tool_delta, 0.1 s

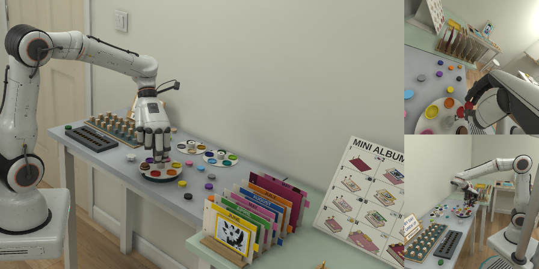R -92 697 1378, 0 100 -1, 34 -1 -94, 19, tips 21 45 177, 34 85 179, 9 87 178, -14 58 82, -31 58 74. Base. Camera 1595, 3 40 91, 100 -8 0

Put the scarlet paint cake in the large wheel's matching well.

R495498528501499499486t502508498i498494498m500497499r499502499l500501498 B500500500
